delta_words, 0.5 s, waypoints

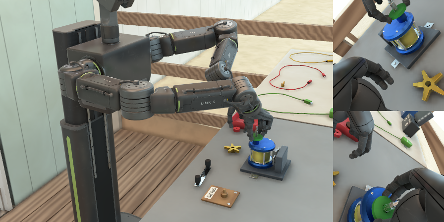R 262 606 1175, 1 100 -1, 74 0 67, 33, tips 12 16 104, 20 62 105, 5 61 105, -9 35 48, -18 35 44. L 233 650 1327, 0 100 1, -80 -1 60, 44, tips 13 -11 105, 20 -67 105, 5 -67 105, -8 -34 56, -18 -33 50. Base. Camera 720, -1 40 92, 100 3 0

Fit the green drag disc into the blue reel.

R down 1 close 15t500509498i499495500m501496499r500500500l500500499 L left 19 down 17 near 44 tipnear 1 ccw 3 close 1t500499500i500500500m500500500r500500500l500500499 B500500500
